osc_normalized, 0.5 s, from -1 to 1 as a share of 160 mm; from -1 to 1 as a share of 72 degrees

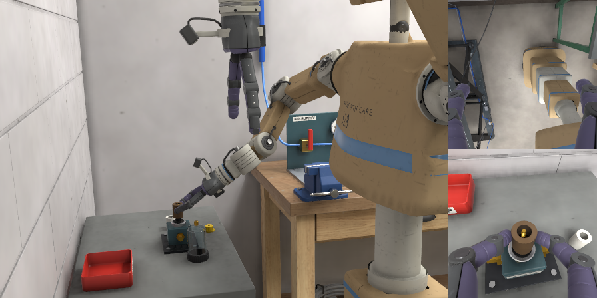R 438 -459 972, 80 -17 -57, -20 -98 1, 25, tips 0 -19 146, 0 22 146. L 394 246 1334, 0 0 -100, 0 -100 0, 126, tips 0 75 146, 0 -74 147. Base. Camera 560 1031 1457, -17 -96 -21, -98 18 -4

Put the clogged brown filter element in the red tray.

[0.020, 0.026, 0.298, 0.000, 0.000, 0.000, 0.86, 0.000, 0.018, -0.006, 0.000, -0.015, -0.005, 0.000, 0.000, 0.000, 0.000, 0.000, 0.000, -1.00, 0.000, 0.000, 0.000, 0.000, 0.000, 0.000, 0.000, 0.000, 0.000]
